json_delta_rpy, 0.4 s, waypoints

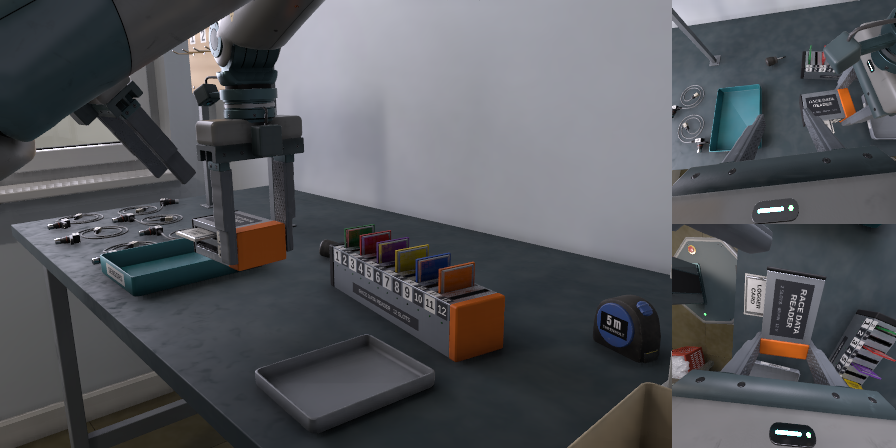R 506 -141 118, 0 0 -100, 99 -12 0, 75. L 485 13 211, 61 -7 -79, -12 -99 0, 71. Camera 30 -720 329, 71 66 -24, 67 -74 -3

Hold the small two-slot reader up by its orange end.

{"right": {"position": {"x": 55.0, "y": -1.8, "z": 23.6}, "rotation": {"roll": 0.0, "pitch": -0.1, "yaw": -0.1}, "grip": 0.50}, "left": {"position": {"x": -8.4, "y": -73.3, "z": -21.2}, "rotation": {"roll": -0.1, "pitch": 0.0, "yaw": -0.1}}}
